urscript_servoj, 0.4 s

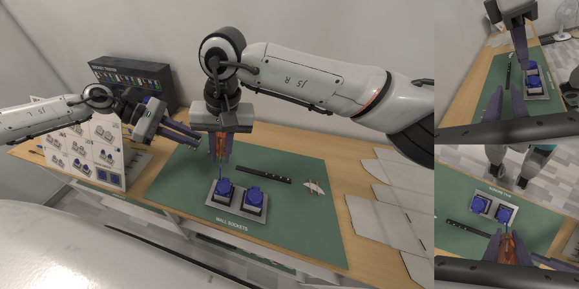R joints 95 -3 -82 84 -86 98 -106, 387 93 217, 0 0 -100, -24 97 0, 25. L joints 48 81 -52 117 -54 48 -68, 431 187 215, 26 -79 -55, -96 -19 -19, 20. Torso joints 376. Base. Camera 145 25 544, 64 21 -74, 31 -95 0
servoj([1.6571, -0.0597, -1.4276, 1.4641, -1.4986, 1.7148, -1.8506]) # right
rq_move(206) # right
servoj([0.8308, 1.4156, -0.9148, 2.0500, -0.9409, 0.8325, -1.1949]) # left
rq_move(215) # left
set_torso([0.376])
set_base([0.000, 0.000, 0.0000])

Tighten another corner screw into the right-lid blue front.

servoj([1.6404, -0.0653, -1.4247, 1.4591, -1.5130, 1.7178, -2.4766]) # right
rq_move(255) # right
servoj([0.8306, 1.4148, -0.9150, 2.0487, -0.9407, 0.8328, -1.1956]) # left
set_base([0.000, 0.000, -0.0005])
